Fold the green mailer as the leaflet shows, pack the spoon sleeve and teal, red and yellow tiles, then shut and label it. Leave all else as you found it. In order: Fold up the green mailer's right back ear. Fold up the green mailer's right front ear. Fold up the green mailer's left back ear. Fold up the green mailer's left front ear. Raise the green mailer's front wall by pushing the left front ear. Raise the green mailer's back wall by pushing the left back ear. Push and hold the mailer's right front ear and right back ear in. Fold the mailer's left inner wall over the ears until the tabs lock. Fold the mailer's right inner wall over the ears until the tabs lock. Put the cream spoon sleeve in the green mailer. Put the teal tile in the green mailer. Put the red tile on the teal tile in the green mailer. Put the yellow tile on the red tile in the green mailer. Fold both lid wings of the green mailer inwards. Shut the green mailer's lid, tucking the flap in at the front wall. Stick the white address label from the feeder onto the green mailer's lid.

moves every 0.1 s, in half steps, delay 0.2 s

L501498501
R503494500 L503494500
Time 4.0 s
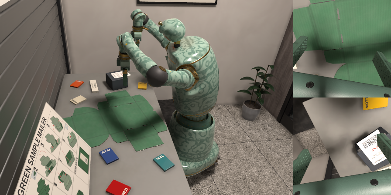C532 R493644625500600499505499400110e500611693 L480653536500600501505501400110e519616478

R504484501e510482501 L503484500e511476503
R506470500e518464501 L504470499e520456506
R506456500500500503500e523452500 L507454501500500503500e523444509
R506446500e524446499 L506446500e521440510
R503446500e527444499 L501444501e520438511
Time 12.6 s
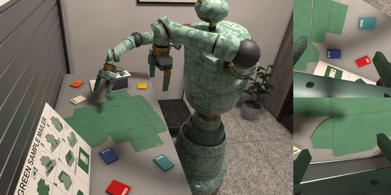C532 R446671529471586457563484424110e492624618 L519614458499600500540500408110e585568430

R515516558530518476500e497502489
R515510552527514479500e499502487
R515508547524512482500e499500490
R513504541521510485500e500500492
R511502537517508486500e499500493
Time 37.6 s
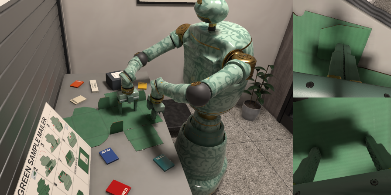C532 R484695521501600496591501541075e500646593 L520694504494599513541514410000e557614440

R501506501 L504486501496528501500
R501510501 L511474503494552503500
R501514501 L517466506491572506500
R501518501 L524466507491584506500
L534472511491590506500
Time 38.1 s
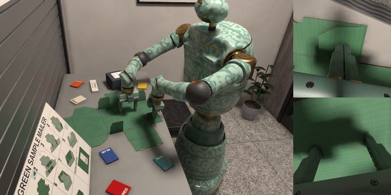C532 R484695521501600495591501541075e500646593 L521692505495599511523512404000e556612440

L544480513492590503500
L548484514490590501500
L547486507490588501500
L540492486492588500500
L530500468493580499500
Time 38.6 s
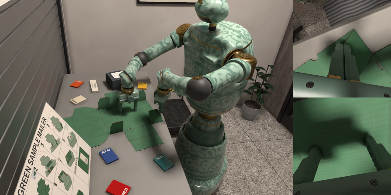C532 R484695521501600496591501541075e500646592 L530685508498600506448504415000e555608441

L516506468496556499500
L503508477496530499500
hold
hold
L499500499500500500500
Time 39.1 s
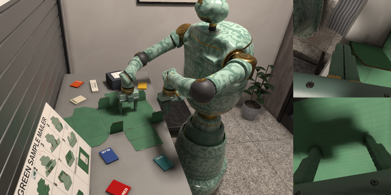C532 R484695521501600496591501541075e500646592 L537685503500600500409500458000e559609437

hold
L494498497
L480492491
L466482486
L460474483
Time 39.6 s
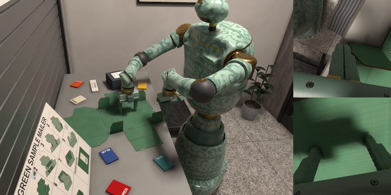C532 R484695521501600496591501541075e500646592 L537685502500600500409500459000e559608437

L456470481
R501518501 L451474479
L448480476
L446488474
L445498473
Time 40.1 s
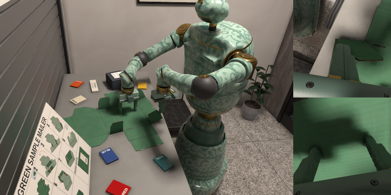C532 R484695521501600496591501541075e500646592 L528678498501600500409501459000e559604437

L445506476
L445514476
L449524477
L458528480
L475522489
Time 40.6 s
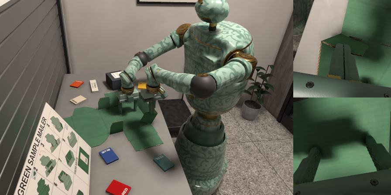C532 R484695521501600496591501541075e500646592 L515676492500600500409501459000e558604438

L489510494
L487486490499500504500
L475464480496500510500
L449462469493500516500
L427476463491500517500
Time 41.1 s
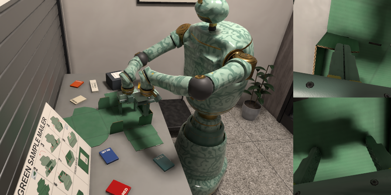C532 R484695521501600496591501541075e500646592 L508677489499600500409499459000e557606439

L412488460491500517500
L405494459493500518500
L403496459493500518500
L405500459493500518500
L405508461493500518500
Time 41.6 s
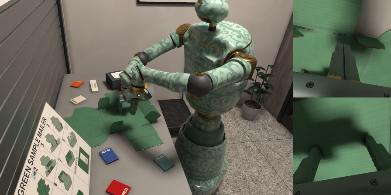C532 R484695521501600496591501541075e500646592 L490671480485599493410484460000e555605441

L408520464493500516500
L417532470494500514500
L434544478496500513500
L462556490496500510500
L490556501
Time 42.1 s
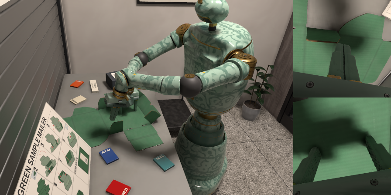C532 R484695521501600496591501541075e500646592 L467674470473595488413470461000e548612451

L516530510
L531496514
L538474516
L541472519e517470469
L545478523
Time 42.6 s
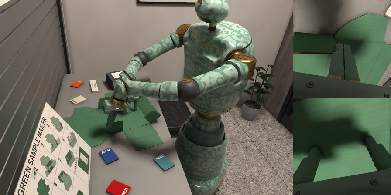C532 R484695521501600496591501541075e500646592 L465682470468594486415465461000e548617452

L548482523
L551490523
L552498524
L552506524
L552514524
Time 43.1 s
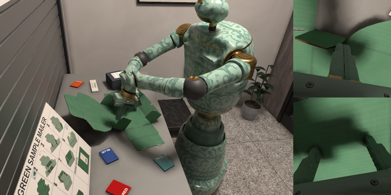C532 R484695521501600496591501541075e500646592 L476675475467593485415464462000e553610444

L549524524
L544530521501500496500
L532532516
L520530509
hold
